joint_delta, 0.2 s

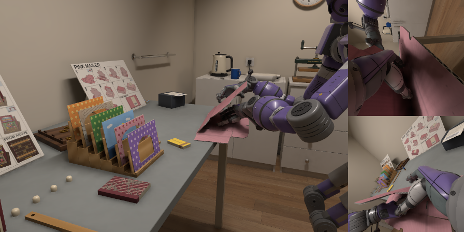R joints 45 14 10 98 81 -77 23, 522 -114 912, -14 96 -24, 99 14 -5, 94, tips 15 -7 124, 21 102 126, 4 101 125, -12 99 122. L joints 72 37 -73 108 10 -29 -20, 544 -15 808, 83 -8 -55, 4 100 -7, 83, tips 6 2 124, 15 -96 125, 3 -96 125, -12 -98 121. Torso joints 378. Base. Camera 400 1109 1146, 31 -91 -27, -95 -32 0

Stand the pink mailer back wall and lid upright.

R595525455433465473616500t500499500m500500500r500499501 L503493488479508500496501t509501501i506499501m501499500r500500500 B500500500
